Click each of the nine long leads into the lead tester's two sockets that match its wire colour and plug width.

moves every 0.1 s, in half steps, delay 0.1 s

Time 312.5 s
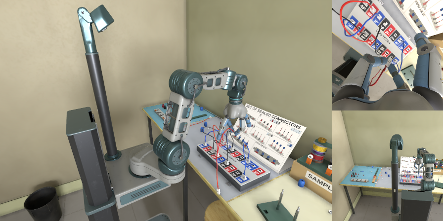C524 R581622451509600504540500408008t500486657i598500656m500513657r403500656e518546410

R567544577496498511500
R582550559491500518500
R584560545490500522500
R567578532492500521500i500500499
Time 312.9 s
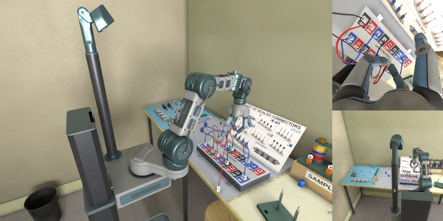C524 R595632466499600499541500409008t500486657i598500656m500513657r403500656e540557429

R544594519494500517500
R519600507491500518500
R500596500490500522500
R486576492487500527500
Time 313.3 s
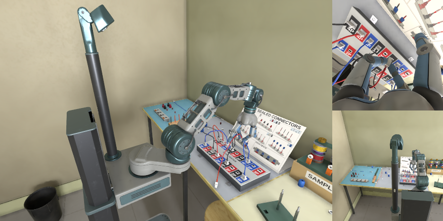C524 R602652470483598493541500409008t500486657i597500655m500513657r403500656e555572439

R475552486486500531500
R476532489487500527500
R485518494491500518500
R493508497496500509500
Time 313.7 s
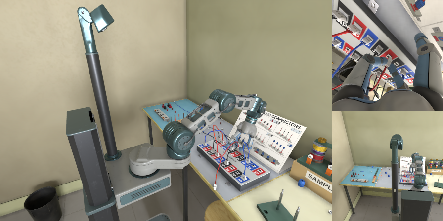C524 R598662467464592484541500409008t500486657i597500655m500513657r403500656e562580445

hold
hold
hold
hold
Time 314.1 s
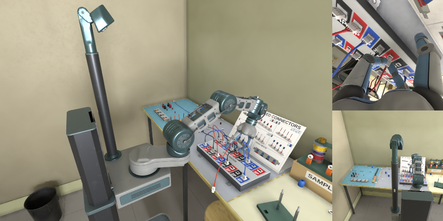C524 R597663467461591483541500409008t500486657i597500655m500513657r403500656e562580446

hold
hold
hold
R496502499499500497500
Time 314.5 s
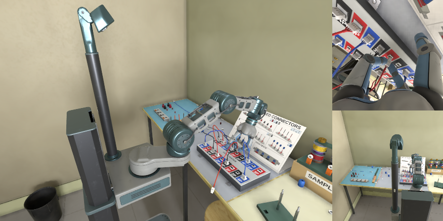C524 R597663467461591483541500409008t500486657i597500655m500513657r403500656e562580446

R493506497497500497500
R489506496495500496500e490510486
R491506496497500497500e493510485
R494506498499500497500
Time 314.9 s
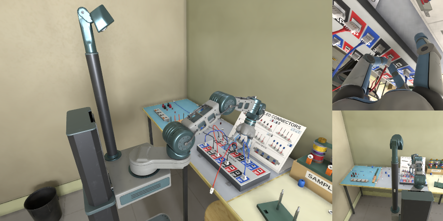C524 R596663466464591481541497409008t500486657i597500655m500513657r403500656e561582443

R498508499
R500510500
R500510500
R502508501
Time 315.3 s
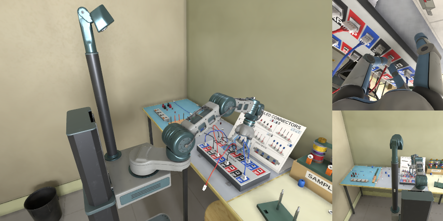C524 R595665466464592481540497409008t500487657i597500655m500514657r403500656e561583443

R505506504502500501500
R507504505
R509504505
hold
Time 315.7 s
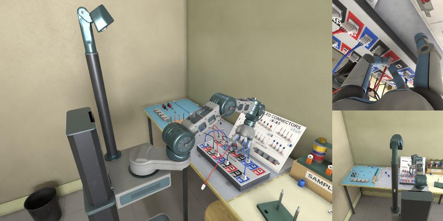C524 R596665467464592482540498409008t500487656i597500655m500514657r403500656e562583444

R504504501502500501500
R502502501
R502502501500500500500
hold
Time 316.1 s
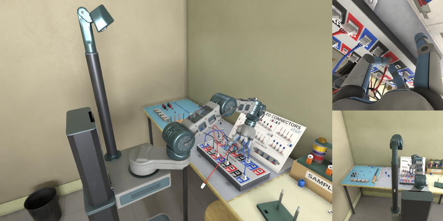C524 R597665467464591483540499409008t500487656i597500655m500514657r403500656e562583444

hold
hold
R499504502t500510495i504500499m500482490r496500498
Rt500517490i505500498m500471482r495500498
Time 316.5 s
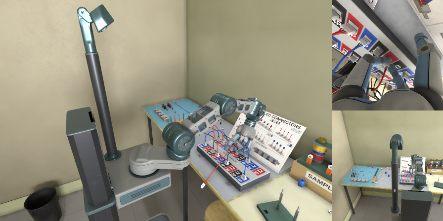C524 R597665467464591482540498409008t500487656i598500655m500514657r403500656e562583444

R499510502t500521487i502500499m500466476r497500499
R499516502i499500501r501500500
R499520502i497500501
R499524502i497500501r502500501
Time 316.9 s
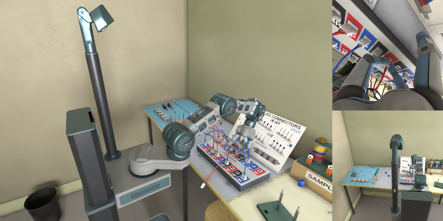C524 R597666467464591482540498409006t500488656i600500655m500513657r400500655e562584444

R497522501r501500501
hold
R499516502
hold
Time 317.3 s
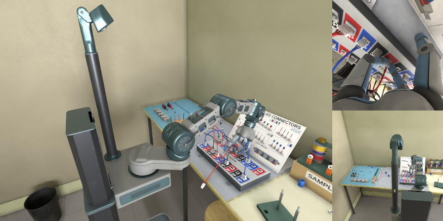C524 R597667467464592482540498409006t500488656i598500655m500513657r402500656e562584444

hold
R497508501505500491500
R496502500509500482500m500467477
R496502500511500476500t500514492i507500497m500475484r494500497
R496502500511498476500t500502498i514500492m500492495r485500491e460470465
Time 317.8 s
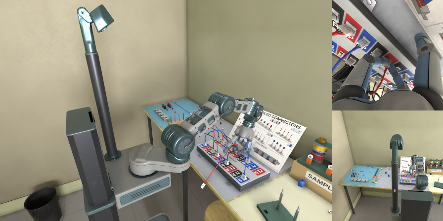C524 R597667467474596487540498408006t500488656i599500655m500513657r401500655e557579439

R496502500t500494501i519500488m500505500r480500487
R498500499503500493500t500493502i515500490m500507501r482500487
R503492503502500494500t500493502i511500492m500507501r488500491
R505480504505498491500t500494502i507500494m500504501r492500494
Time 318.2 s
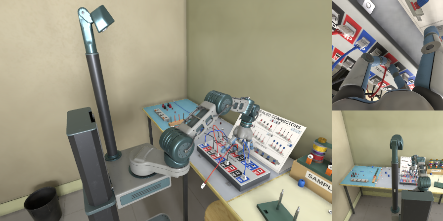C524 R597667467481598490540499408017t500483657i617500643m500519657r380500642e553576436

R512468507508498486500t500495502i506500495m500501500
R522460510510500480500t500499501r498500498
R533452515513500473500t500501500
R543444521514500469500t500502499i501500499
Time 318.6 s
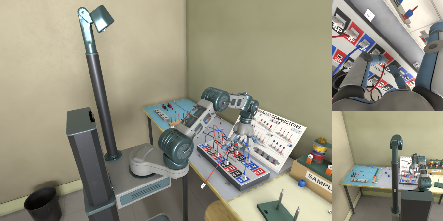C524 R602659469496600497540499409022t500479658i623500638m500520658r376500638e548570433

R553436524515500467500
R558430528515500467500
R558426526513500473500
R555424523510500478500
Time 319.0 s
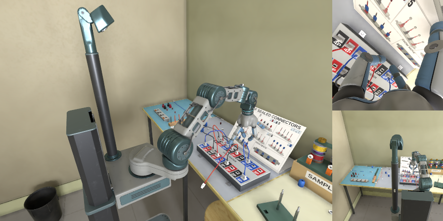C524 R614644475518598507540500408021t500480657i624500638m500520658r376500638e544565431

R545424522e507500509
R532422517501500498500
R520428510495500507500
R511442506493500512500
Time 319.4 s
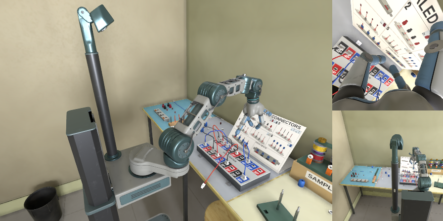C524 R622628478521597509540500409021t500480657i624500638m500520658r376500638e547565434

R503466503
R500488500499500504500
hold
R500502500
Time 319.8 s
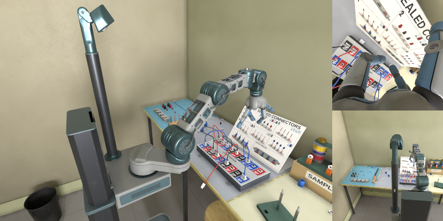C524 R622623478516598507540500408021t500480657i624500638m500520658r376500638e549566438

hold
hold
R492498493497490501500
R482498487496478505500
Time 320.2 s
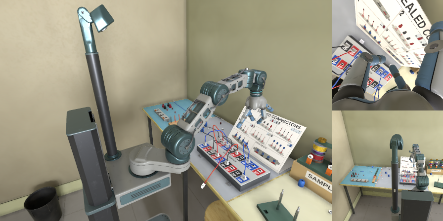C524 R621623478516599507543499410021t500480657i624500638m500520658r376500638e549566437

R471496480495466507500
R463496473493454508500
R453494465488440510500
R444492462483430511500
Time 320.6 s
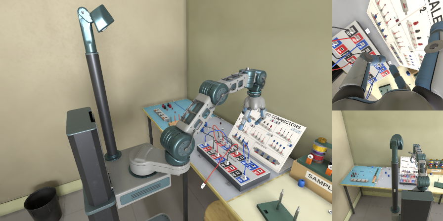C524 R613622472509600505570497429021t500480657i624500638m500520658r376500638e546563432

R438492459482424508500
R435492458481420506500
R431494457479418505500
R429496456478418502500
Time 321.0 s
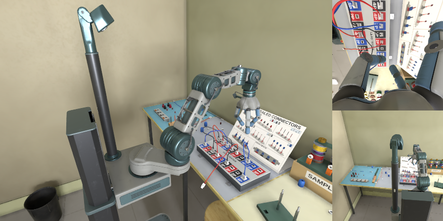C524 R600621463505600495598495479021t500480657i624500638m500520658r376500638e536553431

R429498456477420498500
R430498454479420494500
R430498452480418490500
R430500452481418488500
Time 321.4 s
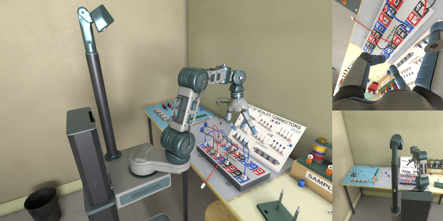C524 R586620454515598486592491539021t500480657i624500638m500520658r376500638e520545423

R429500451482418487500
R429500451484418485500
R429500450489418483500
R429502450493418485500
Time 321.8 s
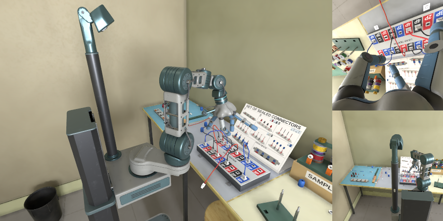C524 R571620444535593491551489585021t500480657i624500638m500520658r376500638e502542401

R430502448496418483500
R432504448498418482500e419526354
R433504447500418483500e393522370
R431506444504418484500e350516415
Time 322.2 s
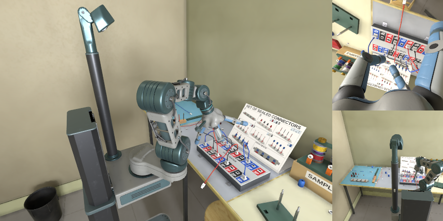C524 R557621433547587514492489599021t500480657i624500638m500520658r376500638e484547371

R437524451506422485500e336502481
R442544456509428488500e368476550
R454574468510444491500e451462573
R472602477510462495500
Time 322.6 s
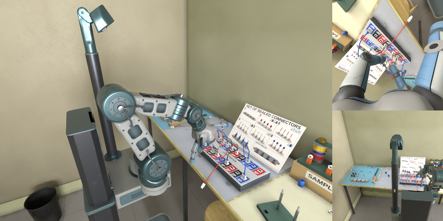C524 R545630425542582540443489581021t500480657i624500638m500520658r376500638e459544374

R489622485507478498500
R494628487504486500500e614510526
R491622490504490500500e610532514
R493612491503492499500e599552505
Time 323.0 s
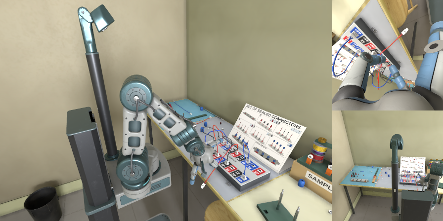C524 R542655423537579548432488572021t500480657i624500638m500520658r376500638e480545380

R497594490502494501500e575554499
R497574492502494501500
R496552494
R500534496
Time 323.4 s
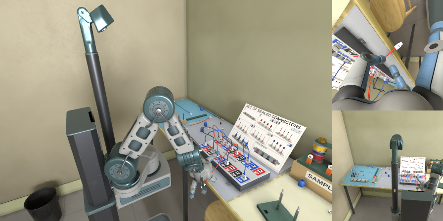C524 R541671422535579551428487569021t500480657i624500638m500520658r376500638e494555380

R501518498500500500500
hold
hold
hold
hold
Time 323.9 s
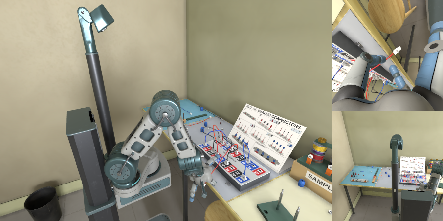C524 R541673422535579551428487568021t500480657i624500638m500520658r376500638e496556379

R497510501502498501500
R497522501503496499500
R497534501505494498500
R495540502505494498500
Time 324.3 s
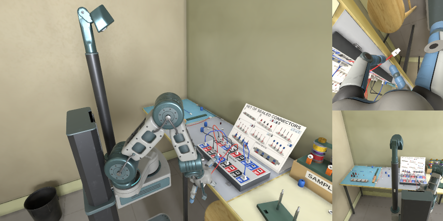C524 R541677422534577554426487566021t500480657i624500638m500520658r376500638e501560378

R495538502504494500500
R497532503
R497526503
R499516504t500498501
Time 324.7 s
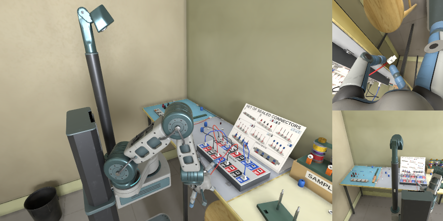C524 R540684423533576556424485564019t500482657i624500638m500520658r376500638e507567376

R499508502
Rt500498501
hold
Rt500504501m500495500
Rt500504500
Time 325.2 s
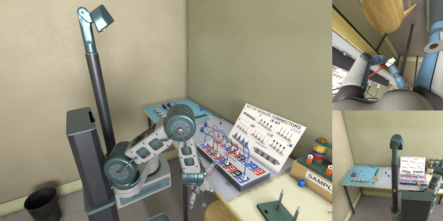C524 R539685423533576556424485564018t500482658i624500638m500519658r376500638e507568376

Rt500505500m500495500
Rt500506500m500495500
Rm500495500
Rt500502498i500500501m500495497
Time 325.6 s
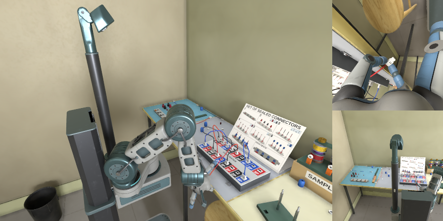C524 R540685423533576556424485564010t500487659i624500638m500515659r376500638e507568376

Rt500504496i498500502m500490494r503500502
Rt500507495i494500505m500486492r507500506
Ri493500506m500488494
Rt500508496i493500505r507500505
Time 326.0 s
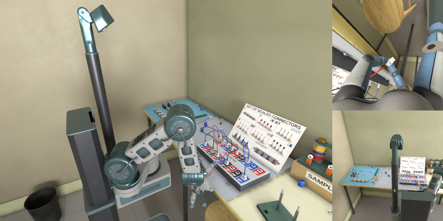C524 R540685423533576556424485564008t500486657i619500642m500513657r381500642e507568376

Ri493500505m500489494r507500505
Ri493500505r507500505
Ri493500505r507500505
Ri493500505r507500505
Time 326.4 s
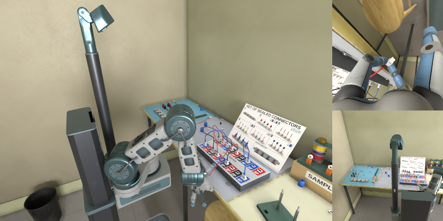C524 R540685423533576556424485564008t500486657i611500648m500513657r389500648e507568376

R500496500i493500504r507500504
R500486500i493500504r507500504
R500472500i492500504r507500504
R500456500i493500504r507500504
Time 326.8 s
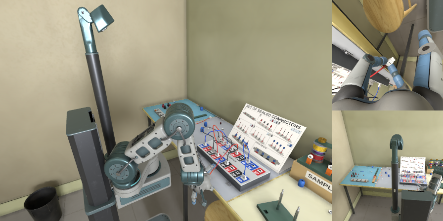C524 R540682423533576556425486564008t500486657i603500653m500513657r397500653e505565376

R504438501497500501500
R511422506494502504500e426434521
R523408513484502509500e408430534
R541394522473506515500e410436539
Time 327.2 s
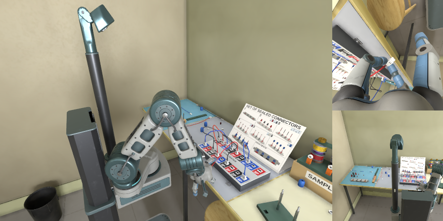C524 R542667424531580551426487566008t500486657i598500656m500513657r402500656e491552381

R556388532464510521500e441448531
R565388544457512522500
R552400565460514521500
R528418594466520517500
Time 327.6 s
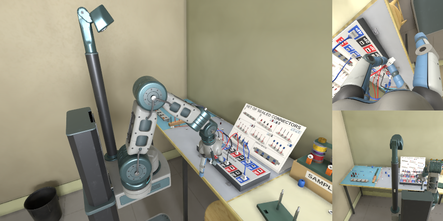C524 R553644432521594525433495574008t500486657i598500656m500513657r402500656e486545387

R500444613476524512500
R477470624486524508500
R459494624494524504500
R450510620498524499500e540502562
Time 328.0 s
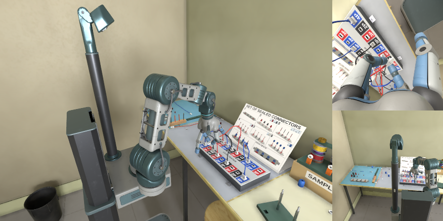C524 R549637456517598511447500585008t500486657i598500656m500513657r402500656e495546398

R445534599501522498500e537498559
R444570564501516496500e528500556
R450594526501510496500e519504550
R465606495503504497500e515510544
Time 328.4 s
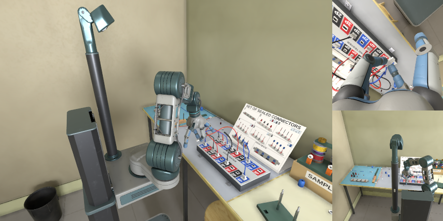C524 R538649471521597509459501591008t500487657i598500656m500513657r402500656e501546410

R498594489503502497500
R530566501
R547538516501500498500
R548518520
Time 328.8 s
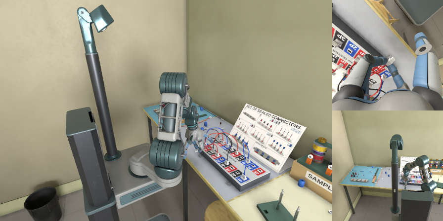C524 R542664471523597510460500591008t500487657i598500656m500513657r403500656e506550420

R534512513
R515516506503500499500
R506516502
hold
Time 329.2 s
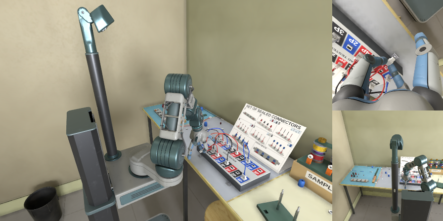C524 R547668473523597511459500591008t500487657i598500656m500513657r403500656e509552423

R500502500
hold
hold
Rt500507497i499500500m500490495
R500504500t500505498m500492496
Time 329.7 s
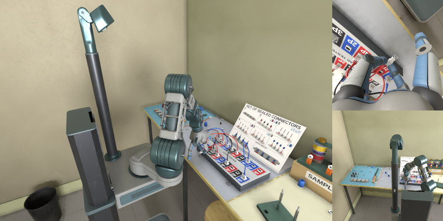C524 R547668473523597511459500591008t500487657i598500656m500513657r403500656e509552423

R502508501498498499500t500504498i502500499m500494497r498500499
R502510501i505500497m500495497r495500497
R502510501500500500500t500503499i508500496m500495498r492500496
R498510499i509500495m500495498r491500495
